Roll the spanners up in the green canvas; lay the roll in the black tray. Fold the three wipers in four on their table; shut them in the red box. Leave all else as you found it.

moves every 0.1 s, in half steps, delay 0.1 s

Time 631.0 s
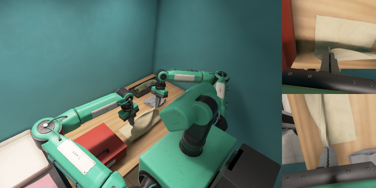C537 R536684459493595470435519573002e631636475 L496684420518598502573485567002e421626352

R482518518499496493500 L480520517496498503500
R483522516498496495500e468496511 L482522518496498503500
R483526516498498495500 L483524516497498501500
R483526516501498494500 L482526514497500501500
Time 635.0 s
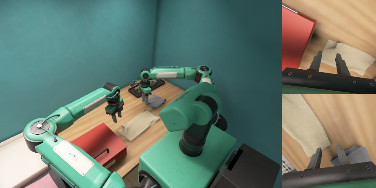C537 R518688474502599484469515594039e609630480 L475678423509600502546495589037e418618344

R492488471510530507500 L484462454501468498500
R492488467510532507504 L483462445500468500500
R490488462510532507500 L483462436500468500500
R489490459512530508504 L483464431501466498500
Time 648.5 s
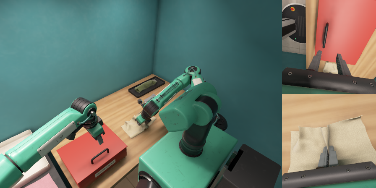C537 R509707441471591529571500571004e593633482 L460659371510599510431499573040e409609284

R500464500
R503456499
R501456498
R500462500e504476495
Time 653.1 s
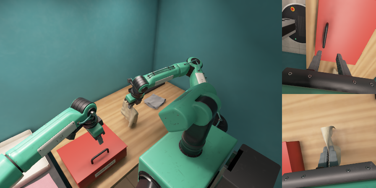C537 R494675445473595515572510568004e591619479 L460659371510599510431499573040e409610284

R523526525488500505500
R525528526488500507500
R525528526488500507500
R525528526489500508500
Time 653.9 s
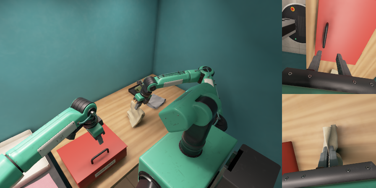C537 R504687456462592500569529566004e615634480 L460658371510599510431499573040e409610284

R524528523491500509500
R526528524493502510500e544520488
R526528524493502510500e546518487
R524528523494500508500e544518488
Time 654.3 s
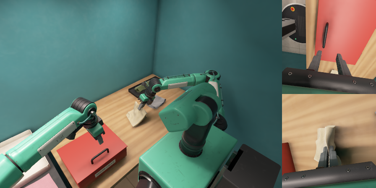C537 R510693462455589495568538563004e626638477 L460658371510599510431499573040e409609284

R526530524494500508500
R526528524494500508500
R526526524496502509500
R523522520496502509500
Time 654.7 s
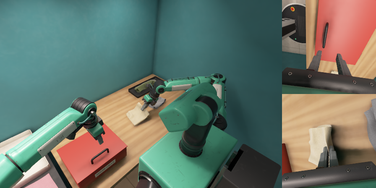C537 R515700467450586491565544561004e635642474 L460658371510599510431499573040e409609284

R521520517496500507500
R516514512498500504500
R512508508499500502500
R505504503
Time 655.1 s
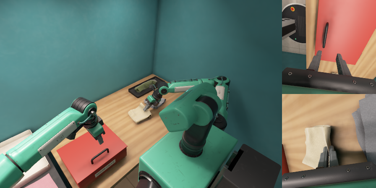C537 R518703470447584490564548560004e639644472 L460658371510599510431499573040e409609284

hold
R501498498
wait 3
R499498497
R500496496
hold
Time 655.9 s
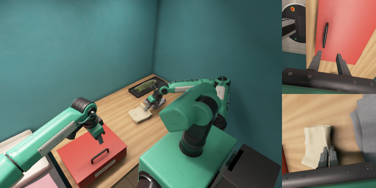C537 R519704471447584489564548560004e640644471 L460658371510599510431499573040e409609284

hold
hold
R501500498499500502510
R502500501499500502518
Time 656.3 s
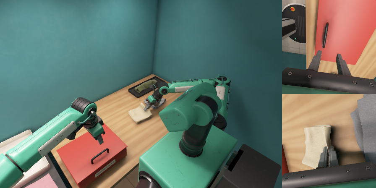C537 R519703470446584489563548560014e640644471 L460658371510599510431499573040e409609284

R504500502
R505498503
R510488503503500499500
R514474503504500495503
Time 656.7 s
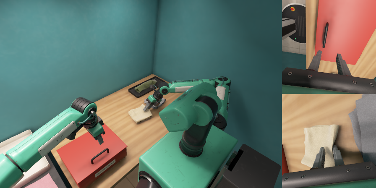C537 R520703471446584490564548560022e641644471 L460659371510599510431499573040e409609284

R521460508505500494500
R526448515508500493507
R528442525512502490500
R529444532515502487507
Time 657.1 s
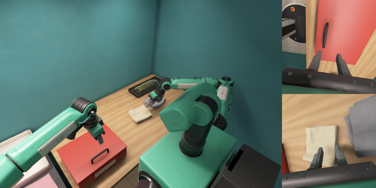C537 R525693475451587495566541563032e644642469 L460658371510599510431499573040e409609284

R530450539515500487500
R530458544515500487504
R529474545514500485500e495484502
R530488548514500485504
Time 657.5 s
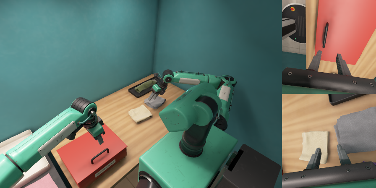C537 R531685484460592505570527566043e645640468 L460658371510599510431499573040e409609284

R531494551513500486500
R534498553513502486504
R533498554513502486500
R534498559514500485503
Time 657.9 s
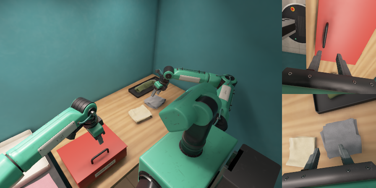C537 R538684496470594514572513568051e645639468 L460658371510599510431499573040e409609284

R531498555513500486500
R527496549512500490500
R522496537508500493500
R514498525505500494500
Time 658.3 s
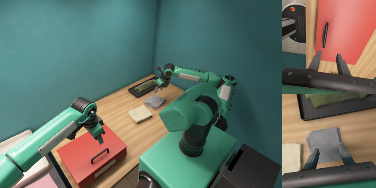C537 R544684507477595521573502569054e645639468 L460658371510599510431499573040e409609284

R507498512504500495500
hold
hold
hold
R502506501501500503500
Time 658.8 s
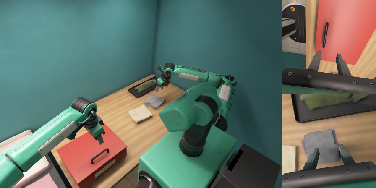C537 R545684509479595523573500569054e645639468 L460658371510599510431499573040e409609284

R503514504501500503497
R505524507501500503500
R505530512502498505497
R505534512504498506500
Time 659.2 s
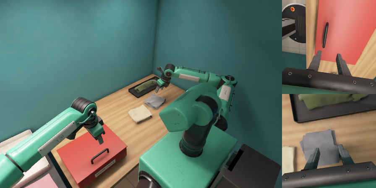C537 R546688510477595523572501569048e646641467 L460658371510599510431499573040e409609284

R505534509504500506497
R503534504502500505500
R501534503502498505500
R502536501e502500496
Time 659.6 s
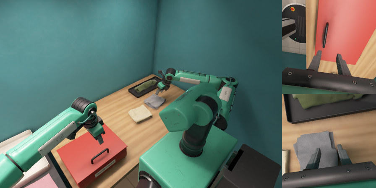C537 R546696512473593524572503570045e648643466 L460658371510599510431499573040e409609284

R501534498
R501530498
R501526498
R501520498
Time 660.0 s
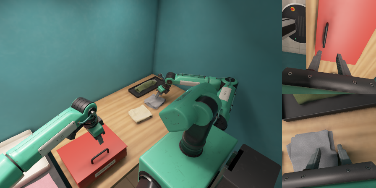C537 R546704513472593525571503570045e648643466 L460658371510599510431499573040e409610284

R499514497
hold
hold
R502498496500500500494
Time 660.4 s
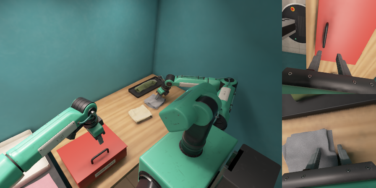C537 R546707513472593525571503570045e648643466 L460658371510599510431499573040e409609284

hold
R501498498500500500495
hold
hold
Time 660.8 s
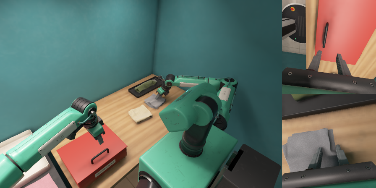C537 R547707513472593524571504570036e648643466 L460658371510599510431499573040e409610284

hold
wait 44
R499498497502500501494
hold
R501500498500500500497
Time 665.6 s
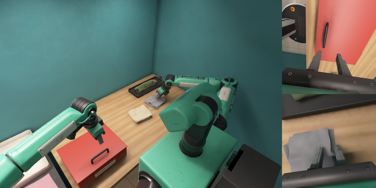C537 R546707512471592525571503570030e648643466 L460658371510599510431499573040e409610284

hold
hold
R501500498500500500494
R501498498
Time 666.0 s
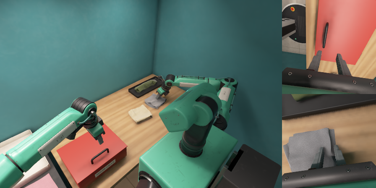C537 R546707512471593525571504570021e648643466 L460658371510599510431499573040e409610284

R501498498501500498497
hold
R501498498500500500500
R501498498500500500494
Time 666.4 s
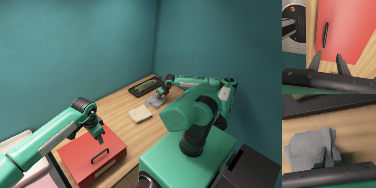C537 R546707512472593525571503570018e648643466 L460659371510599510431499573040e409610284

hold
R501500498
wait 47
R501500498500500500496
hold
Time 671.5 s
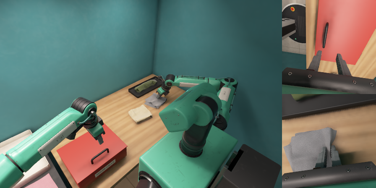C537 R546707512472593525571503570013e648643466 L460658371510599510431499573040e409610284

R501498498500500500497
hold
hold
R499500497500500500497
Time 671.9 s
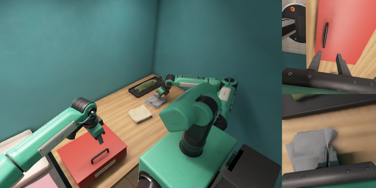C537 R547707512471593524571504570005e648643466 L460658371510599510431499573040e409610284

hold
hold
R501500498500500500504
hold
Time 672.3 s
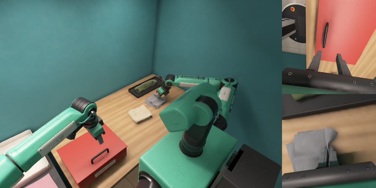C537 R547707512471593525571503570004e648643466 L460658371510599510431499573040e409610284

hold
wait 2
R496490494
R494476490
R488460488
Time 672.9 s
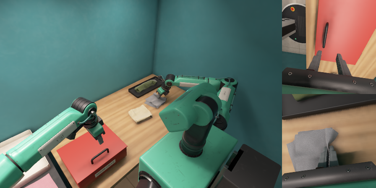C537 R546705512472593524571503570004e648643466 L460659371510599510431499573040e409610284

R486450484
R483446480
R482448478
R482448478
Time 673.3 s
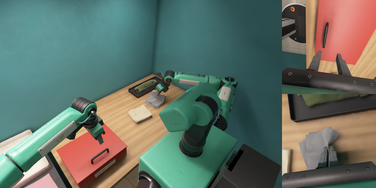C537 R542694508471593525571503570004e647642467 L460658371510599510431499573040e409609284

R481448480
R479450479501500498500
R478450476e479482512
R477450475e477476511
